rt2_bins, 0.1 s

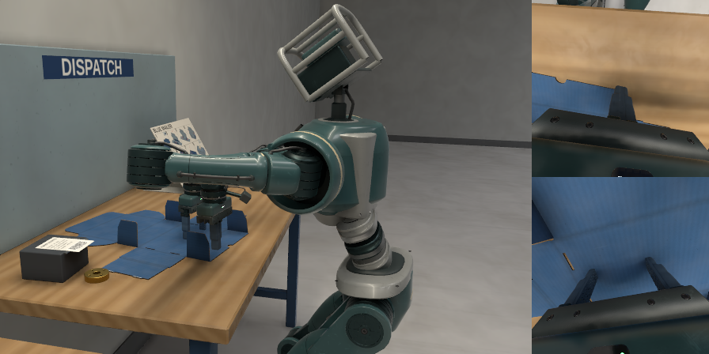R 468 -27 15, 1 0 -100, -1 100 0, 86. L 305 130 52, -5 0 -100, -1 100 1, 0. Base. Camera -275 1167 515, 38 -90 -23, -92 -40 2

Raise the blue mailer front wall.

0 128 128 128 128 128 128 57 129 128 128 128 128 128 255 128 128 128
